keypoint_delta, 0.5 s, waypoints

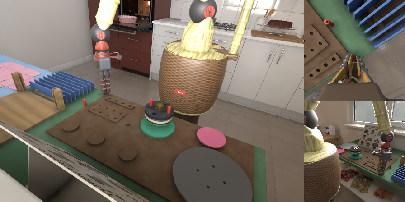R -212 448 810, 1 100 0, -48 0 88, 12. Camera 483, 4 53 85, 100 -7 0

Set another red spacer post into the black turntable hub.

R501490500497500504502500494
